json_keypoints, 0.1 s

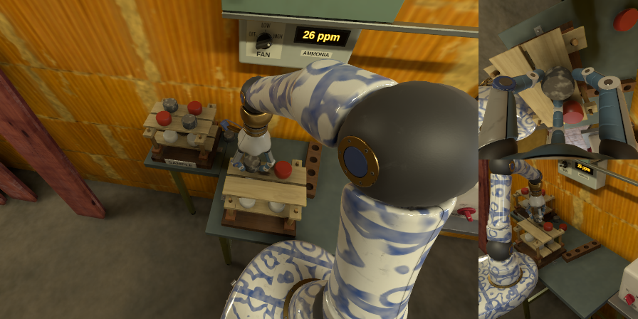R 380 250 1001, 0 0 -100, 74 -67 0, 49, tips 0 -33 146, 29 16 146, -28 16 146. Base. Head 18 55. Camera 9 173 1556, 55 17 -82, 30 -95 0
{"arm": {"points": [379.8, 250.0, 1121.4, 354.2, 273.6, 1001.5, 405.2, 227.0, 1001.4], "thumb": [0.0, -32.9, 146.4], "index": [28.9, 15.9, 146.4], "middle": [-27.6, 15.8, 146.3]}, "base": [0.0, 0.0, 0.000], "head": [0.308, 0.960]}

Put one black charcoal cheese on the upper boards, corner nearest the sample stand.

{"arm": {"points": [380.0, 250.6, 1113.5, 359.4, 269.2, 993.6, 399.2, 232.3, 993.4], "thumb": [0.0, -28.3, 144.8], "index": [23.6, 13.5, 145.0], "middle": [-22.3, 12.1, 144.4]}}
